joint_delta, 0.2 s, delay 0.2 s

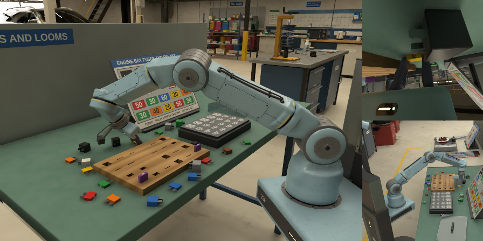R joints 16 58 -18 63 -40 93 97, 577 -323 16, -45 -28 -85, 53 -85 1, 28. Torso joints 482. Base. Camera 576 676 429, -16 -93 -33, -99 17 0

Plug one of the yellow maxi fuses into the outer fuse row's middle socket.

R509474518520489489501491 T499 B500500500
